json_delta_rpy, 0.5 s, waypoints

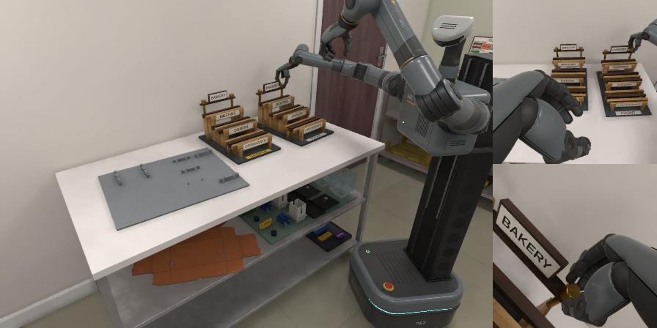R 512 -770 217, 3 -3 -100, 73 -68 4, 20, tips 15 29 123, 25 65 125, 6 65 125, -14 43 56. L 467 -3 522, -40 -34 -85, -76 64 10, 29, tips 17 -24 123, 26 -70 125, 6 -70 124, -15 -70 121. Base. Camera 885 1125 728, -7 -87 -48, -100 9 -3

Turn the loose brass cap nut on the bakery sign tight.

{"right": {"position": {"x": -0.3, "y": -0.5, "z": -0.2}, "rotation": {"roll": 0.0, "pitch": 0.0, "yaw": -0.1}, "grip": 0.30, "thumb": {"thumb_x": 1.1, "thumb_y": -4.9, "thumb_z": 0.0}, "index": {"index_x": 1.1, "index_y": 5.7, "index_z": 0.1}, "middle": {"middle_x": 0.0, "middle_y": 5.0, "middle_z": 0.0}, "ring": {"ring_x": 0.1, "ring_y": -1.9, "ring_z": 7.0}}, "left": {"position": {"x": -0.4, "y": -0.2, "z": 0.2}, "grip": 0.30, "thumb": {"thumb_x": 0.0, "thumb_y": 0.2, "thumb_z": 0.0}, "index": {"index_x": -0.4, "index_y": 0.7, "index_z": 0.0}, "ring": {"ring_x": 0.4, "ring_y": -0.4, "ring_z": 0.0}}}
